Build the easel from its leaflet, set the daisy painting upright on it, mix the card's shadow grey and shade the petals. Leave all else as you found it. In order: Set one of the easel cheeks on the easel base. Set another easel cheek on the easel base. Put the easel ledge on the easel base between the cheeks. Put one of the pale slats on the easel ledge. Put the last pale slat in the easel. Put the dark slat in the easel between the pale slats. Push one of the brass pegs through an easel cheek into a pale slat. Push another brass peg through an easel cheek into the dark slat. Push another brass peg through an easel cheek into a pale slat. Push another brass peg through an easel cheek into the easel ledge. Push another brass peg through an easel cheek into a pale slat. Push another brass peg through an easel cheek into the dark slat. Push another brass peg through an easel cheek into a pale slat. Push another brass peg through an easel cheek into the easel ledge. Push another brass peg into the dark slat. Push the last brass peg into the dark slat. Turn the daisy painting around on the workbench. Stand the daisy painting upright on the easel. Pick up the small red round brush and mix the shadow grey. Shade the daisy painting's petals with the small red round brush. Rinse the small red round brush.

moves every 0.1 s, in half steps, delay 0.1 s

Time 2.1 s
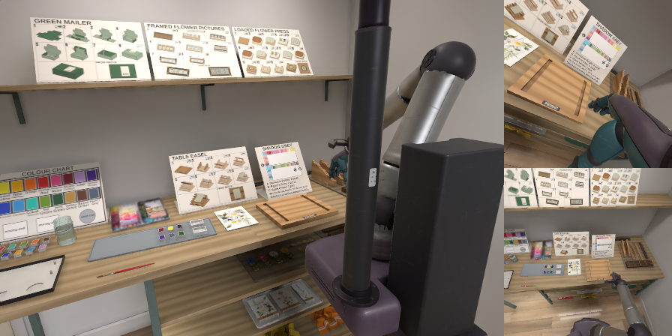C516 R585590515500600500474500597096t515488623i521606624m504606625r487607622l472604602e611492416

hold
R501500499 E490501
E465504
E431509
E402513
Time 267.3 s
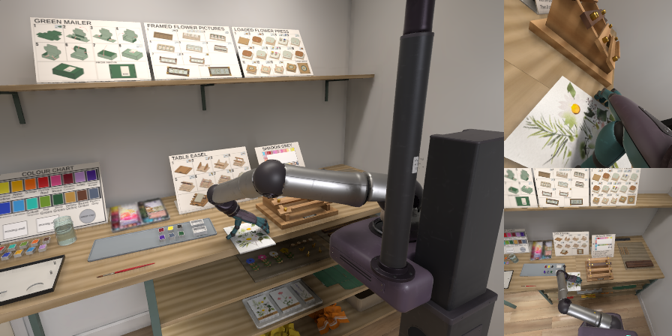C516 R491643507501600500593499536096t516466608i521627609m504628610r488627608l471619590e514557428

R504416499t500499499i500503498r500505496l498505494
R502440499t499498499m500501499r500504496l498506493
R504468499t499498499m500501499
hold
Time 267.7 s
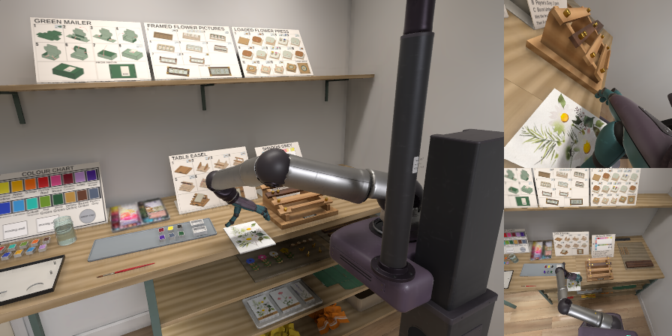C516 R491630507501600500593499536096t515465607i521630607m504629609r487631605l469624584e515549427

Rt500499499
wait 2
Rt500502502i499497503m499493503r500498501
Rt502508508i497490509m499466507r499482508l501492508
Rt500517513i495480514m500429492r500435504l504460522
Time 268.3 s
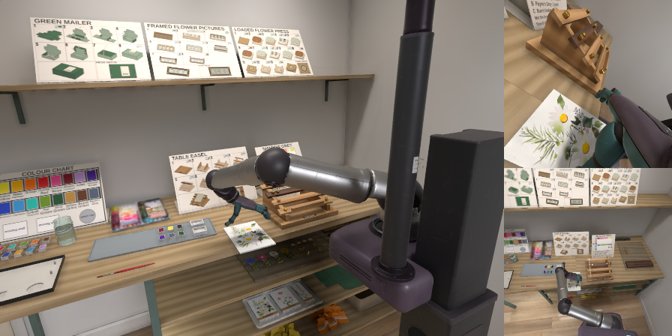C516 R491630507501600500593499536096t515465607i520628609m504626610r487630605l469625583e516549427

Rt499519513i495481512m502425467r502418477l508425507
Rt499516509i497485508m503449460r503433454l509424473
Rt501510505m502481472l506453459
Rt501505502l502487467
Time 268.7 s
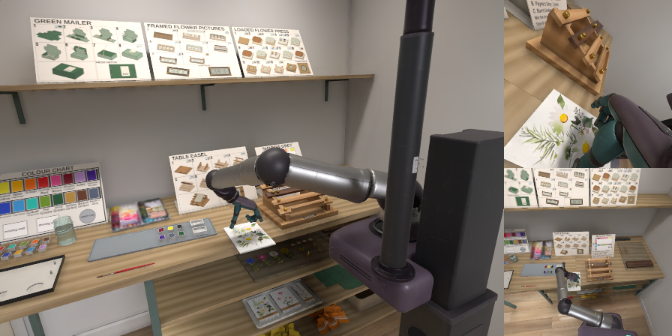C516 R491630507501600500593499536077t515485622i515608623m506546580r489543578l478543582e515549427

Rt500502501
Rt499505501i500495501r500500498l500501495
R503482497497490503500t499515501i500482499l501500498e504490484
R506460493494474507500t500515500i500483498e513462472
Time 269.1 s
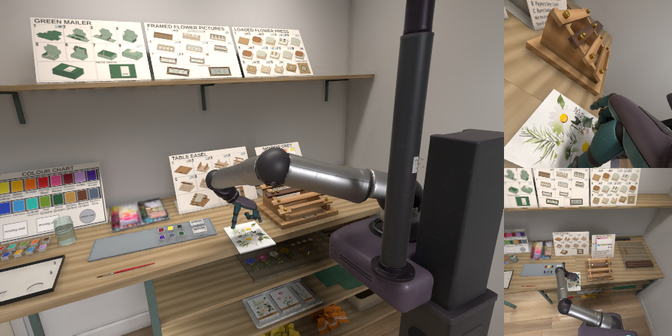C516 R491630507501600500593499536071t515489623i515605624m506544575r490540567l478539561e515549427

R507440489491462510500t500513496i500485491
R509432488489456510500t500510490i501487484
R509432490489454510500t501512484i501489487
R509432490489454510500t501510486i501490492
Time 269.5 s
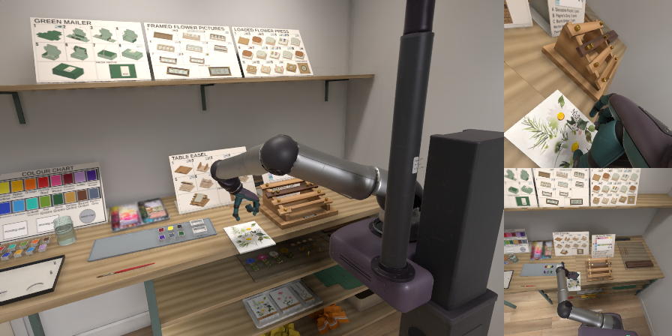C516 R492620505496600494583507555037t515509618i516579612m506544575r490540566l479539560e519540422

R509432490489454512500t501511491i501491498
R509430488489454512500t501510497i501494500
R509430490489454512500t501511499i501495500
R509432490489454510500t500503500i500499500
